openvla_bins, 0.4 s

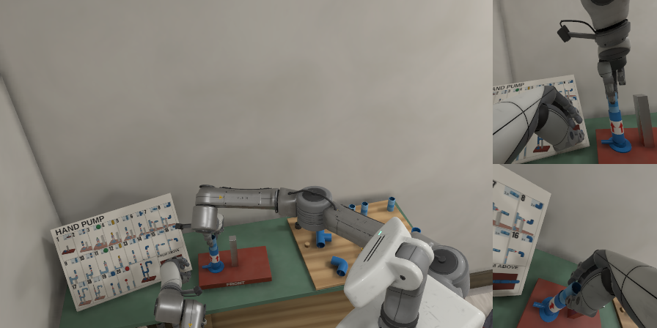R -120 265 1578, 3 79 61, 16 -60 78, 18, tips 16 34 134, 26 68 136, 7 69 135, -11 47 60. L -202 354 1514, 28 20 94, 48 82 -31, 12, tips 16 -37 134, 26 -64 135, 6 -65 135, -11 -44 71. Base. Camera 1300, -6 -81 -58

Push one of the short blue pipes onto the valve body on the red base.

128 130 129 128 128 128 8 128 127 128 128 128 128 128 128 128 128 128 128 128 128 128 128 128 128 30 128 128 128 128 128 128 128 128 128 128 128 128 128 128 128
